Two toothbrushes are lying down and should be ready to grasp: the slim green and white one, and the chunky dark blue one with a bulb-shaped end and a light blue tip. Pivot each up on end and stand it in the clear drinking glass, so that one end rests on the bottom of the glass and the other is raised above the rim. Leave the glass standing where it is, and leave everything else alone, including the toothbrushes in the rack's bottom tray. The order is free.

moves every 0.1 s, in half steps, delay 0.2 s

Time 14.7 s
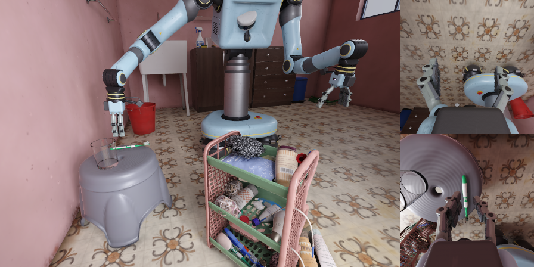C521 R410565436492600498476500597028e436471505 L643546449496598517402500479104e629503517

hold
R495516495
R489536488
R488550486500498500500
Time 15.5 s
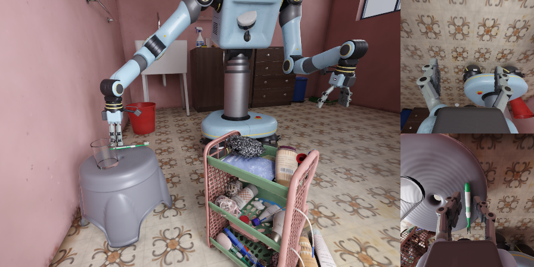C521 R408576433492600498475500597028e444478497 L643546449496598517402500479104e629503517

R500514500
R500506500
hold
hold
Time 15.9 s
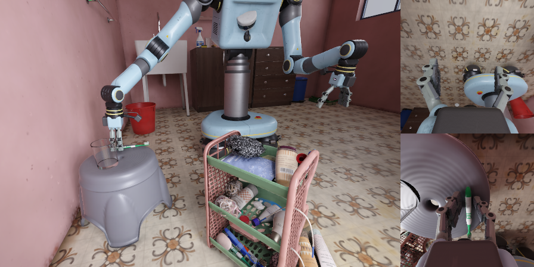C521 R407581433492600497475500597027e449481491 L643546449496598517402500479104e629503517

R500502502500500500472
hold
hold
hold
R500502502
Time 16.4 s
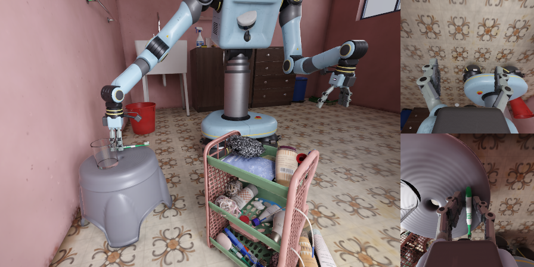C521 R407581433492600497475501597020e449481491 L643546449496598517402500479104e629503517

hold
hold
hold
R499488502
R499468502
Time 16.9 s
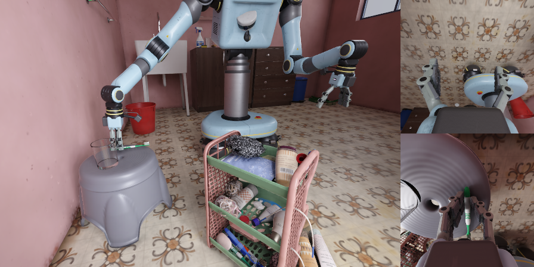C521 R407581433492600497475501597013e449481491 L643546449496598517402500479104e629503517

R498440499499498502500
R498422490498496509500
R495412470493488522500
R494408448486482536500
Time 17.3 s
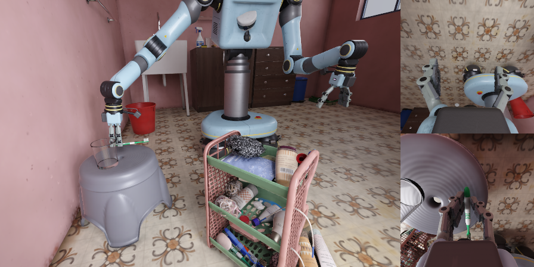C521 R407574433491600497474501597013e444478497 L643546449496598517402500479104e629503517

R493402428478478546500
R492394416473476552500
R492390409471476552500
R494388409468476553500
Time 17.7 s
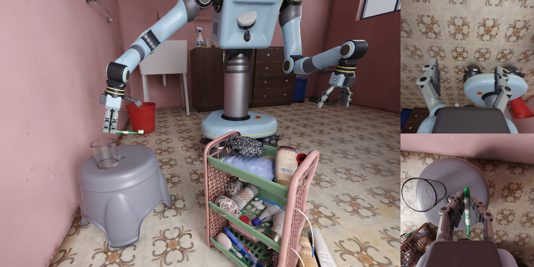C521 R406555423468594486463502593013e435470504 L643546449496598517402500479104e629503517

R496386408464476556500
R499390410462476556500
R500412422464476554500
R500440438469476549500
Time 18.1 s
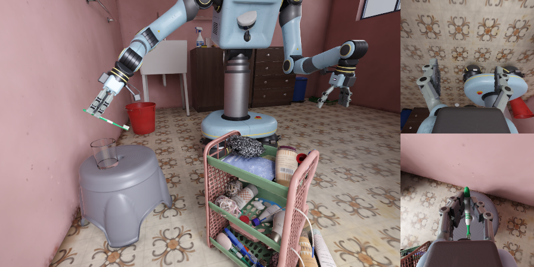C521 R404532405440569459447504585013e434469505 L643546449496598517402500479104e629503517

R501482463479484534500
R503516485490492517500
R501520498
R502508500
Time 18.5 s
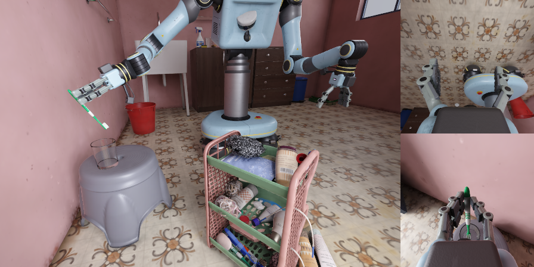C521 R404519392431537438434501575013e440477504 L643546449496598517402500479104e629503517

hold
R500500500
R498502500
R497520503
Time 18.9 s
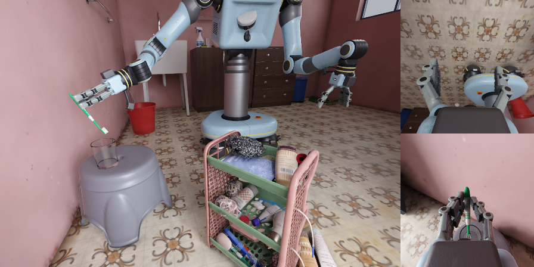C521 R405522391430534437433501574013e443479504 L643546449496598517402500479104e629503517

R495544505
R495562505
R497570505
R500572502
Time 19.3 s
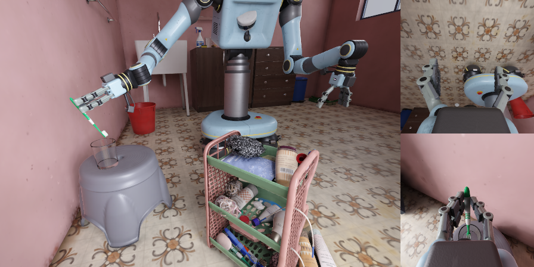C521 R404527392430535437433501574013e445482504 L643546449496598517402500479104e629503517

R502570501
R502560501
R502546501
R500530502
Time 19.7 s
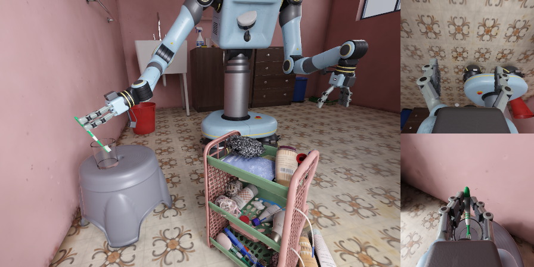C521 R404542392430534437433501574013e454489500 L643546449496598517402500479104e629503517

R500518500500500500518
R500508502
hold
R500498500
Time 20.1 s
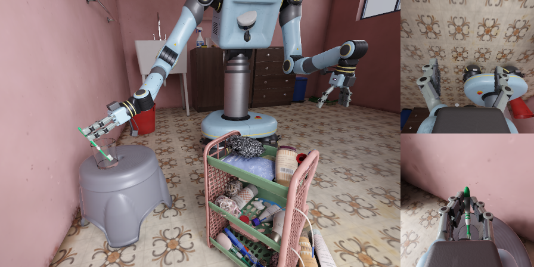C521 R404549392430534437433501574013e459491497 L643546449496598517402500479104e629503517

hold
hold
hold
hold
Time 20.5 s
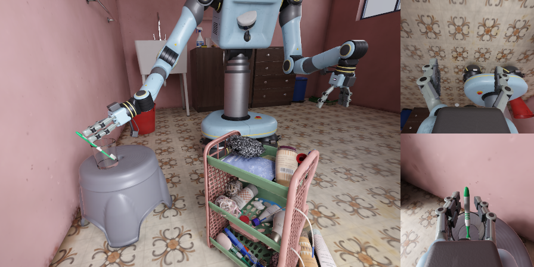C521 R404550392430534437433501574031e459491497 L643546449496598517402500479104e629503517

hold
hold
hold
R498498500
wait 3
R511492510500500500505
R521484520
R530470530
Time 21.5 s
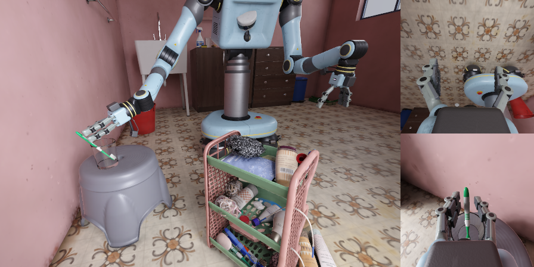C521 R404549392430534437433501574031e459491497 L643546449496598517402500479104e629503517

R536458537
R546446538500498498500
R560442535498496492500
R589450526497488480500
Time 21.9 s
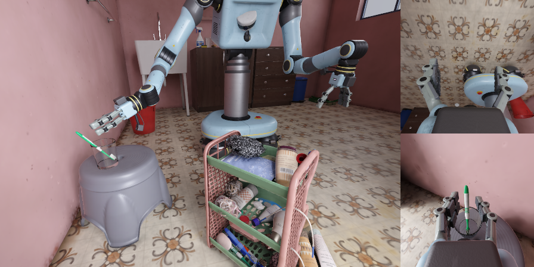C521 R410544398430535437433501574036e455490507 L643546449496598517402500479104e629503517

R615462515497482470500
R632476503497480464500
R639486495499480461500
R640494491499480461500
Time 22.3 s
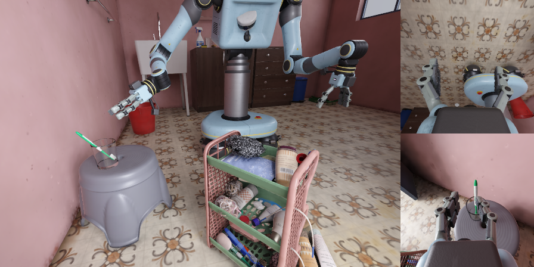C521 R424534404438540432429508570036e447484518 L643546449496598517402500479104e629503517

R641496489499480461500
R643498486499480461500
R643500486499480461500
R643502486497480462500
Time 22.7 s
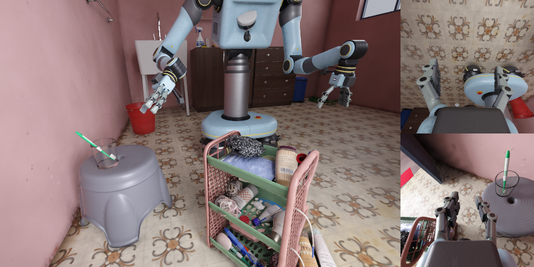C521 R457532403464555424425531558036e451489521 L643546449496598517402500479104e629503517

R643500486496478460500
R643500486496480460500
R643502486496480460500
R643504486499480461500
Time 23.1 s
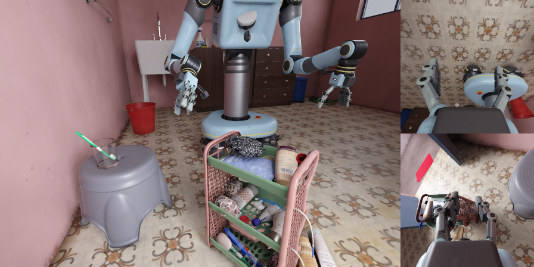C521 R483533400487560421428550549036e466498521 L643546449496598517402500479104e629503517

R643502486499480461500
R642500484496482460500
R642504484496484460500
R640508485497484462500
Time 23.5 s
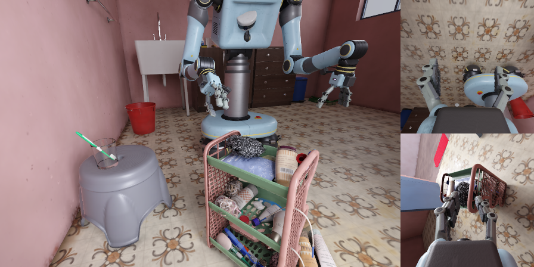C521 R517533397518558420440571538036e486505520 L643546449496598517402500479104e629503517

R639508481497486462500
R638514477499488461500
R633522472499490463500
R614534462500496467500
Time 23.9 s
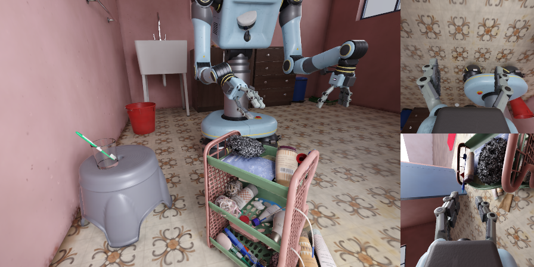C521 R546535394541547422458586530036e506508517 L643546449496598517402500479104e629503517

R590544456500502473500
R554544458501502485500
R523538466
R505522478
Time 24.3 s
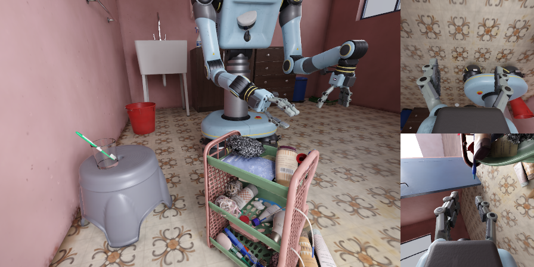C521 R570542386553536423479593529036e520505506 L643546449496598517402500479104e629503517

hold
hold
hold
hold
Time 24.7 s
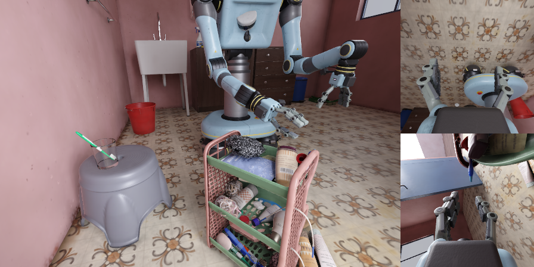C521 R573547381554535423481594529036e521504499 L643546449496598517402500479104e629503517

hold
R500506484
R502516467
R503524454
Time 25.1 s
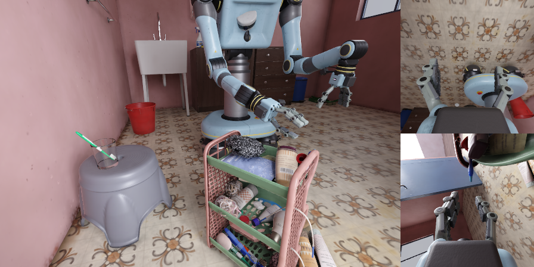C521 R573547381554535423481594529036e521504499 L643546449496598517402500479104e629503517

R507526451
R507522453
R507520459
R507516469
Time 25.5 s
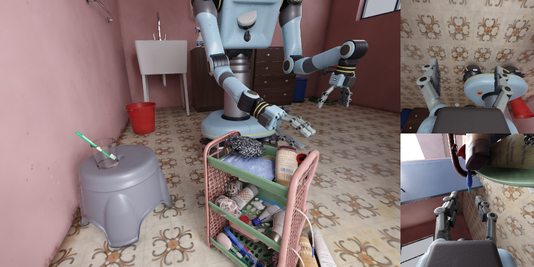C521 R574552371554535423481594529036e522500487 L643546449496598517402500479104e629503517

R506510476
R503504487
hold
hold
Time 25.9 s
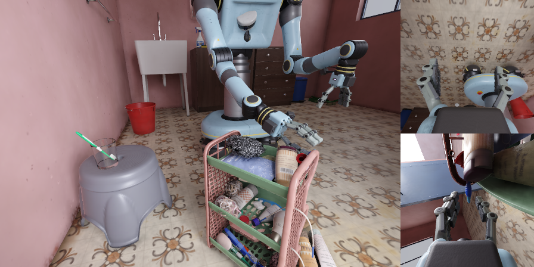C521 R575555364554534423481594529036e524494474 L643546449496598517402500479104e629503517

hold
R501502496
R502504491
R501502487
R502502489
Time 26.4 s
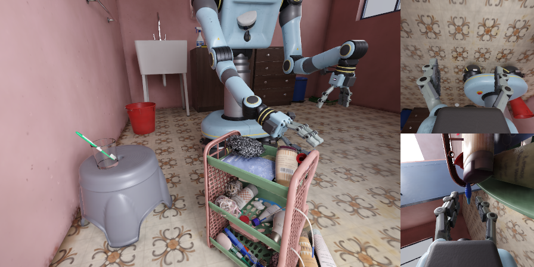C521 R575555364554535423481594529036e524492472 L643546449496598517402500479104e629503517

hold
hold
hold
R500498500500500500471
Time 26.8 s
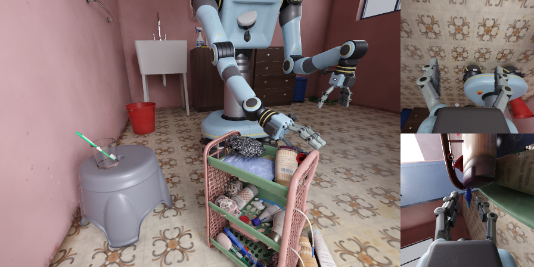C521 R576556362554535423481594529036e525489467 L643546449496598517402500479104e629503517

hold
hold
hold
hold
